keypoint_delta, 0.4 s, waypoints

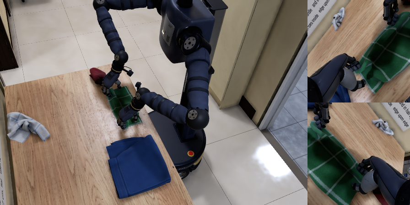R -145 1222 1172, 17 98 13, -77 21 -60, 42, tips 15 18 124, 21 76 125, 4 75 125, -12 76 122, -27 78 109. L -49 1221 962, 20 98 3, 97 -20 13, 40, tips 15 -19 124, 21 -75 126, 4 -75 125, -13 -75 121, -28 -77 109. Base. Camera 2046, 5 74 67, 100 -6 0

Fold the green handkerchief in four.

R500500500503499503496500497t500500500i500500500m500500500r500500500l500499500 L500500500500500500500499500t500500500i500500500r500501501l500500500
